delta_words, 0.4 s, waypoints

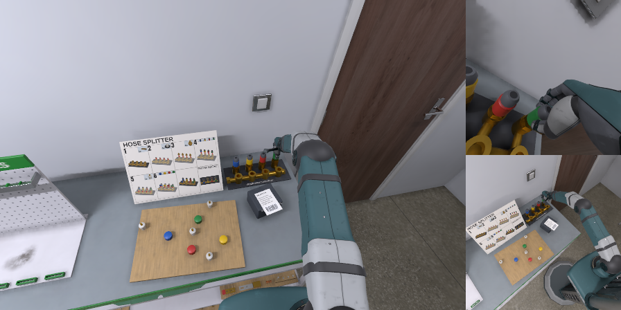R 221 826 792, 1 100 9, 9 -9 99, 22, tips 15 28 124, 24 65 125, 7 65 125. Base. Camera 928, 0 73 69, 100 0 0

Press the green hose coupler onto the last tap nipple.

R down 8 tipaway 0 close 15t502528490i497485495m499486495 B500500500
